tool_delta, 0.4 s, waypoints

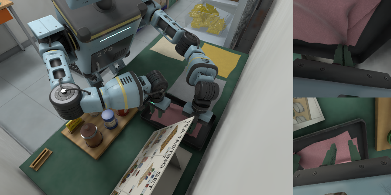R 18 678 442, 1 100 0, -80 0 60, 32. L 163 697 360, -20 93 -31, 83 0 -56, 2. Base. Camera 729, -3 78 62, 100 4 0

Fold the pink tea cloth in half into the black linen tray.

R503499524500500489500 L500500500500500500498
